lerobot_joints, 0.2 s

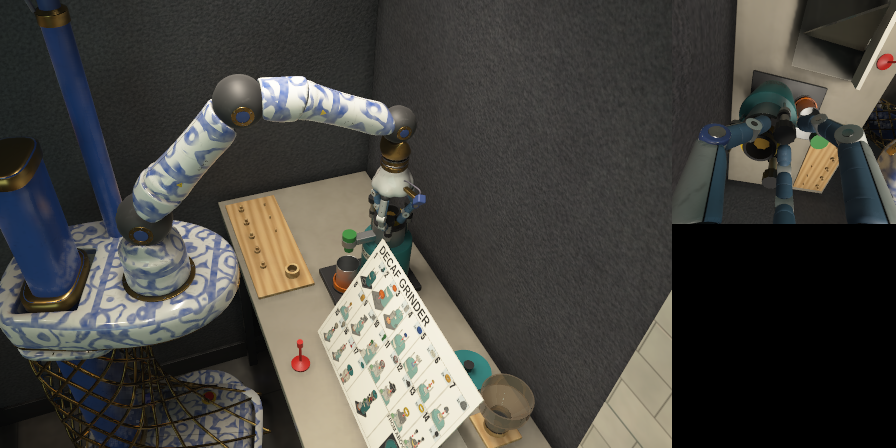R joints -2 33 10 80 -7 66 -168, 582 74 1054, 1 -1 -100, -100 -1 -1, 36, tips 0 -26 146, 22 13 147, -22 13 147. Torso joints 578. Base. Camera 376 -935 1957, 6 74 -67, 100 -6 2
{"j1.pos": -1.7, "j2.pos": 33.4, "j3.pos": 10.0, "j4.pos": 80.4, "j5.pos": -6.6, "j6.pos": 66.4, "j7.pos": -167.6, "grip.pos": 25, "thumb_x.pos": 0.0, "thumb_y.pos": -25.6, "thumb_z.pos": 146.3, "index_x.pos": 22.3, "index_y.pos": 13.3, "index_z.pos": 146.5, "middle_x.pos": -22.3, "middle_y.pos": 13.2, "middle_z.pos": 146.6, "t1.pos": 578.2, "forward.pos": 0.0, "left.pos": 0.0, "turn_left.pos": 0.0}

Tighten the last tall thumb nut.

{"j1.pos": -1.5, "j2.pos": 33.5, "j3.pos": 10.2, "j4.pos": 80.1, "j5.pos": -6.6, "j6.pos": 66.7, "j7.pos": -168.3, "grip.pos": 25, "thumb_x.pos": 0.0, "thumb_y.pos": -25.6, "thumb_z.pos": 146.2, "index_x.pos": 22.9, "index_y.pos": 13.1, "index_z.pos": 145.9, "middle_x.pos": -22.1, "middle_y.pos": 12.9, "middle_z.pos": 146.9, "t1.pos": 578.2, "forward.pos": 0.1, "left.pos": -0.1, "turn_left.pos": 0.0}
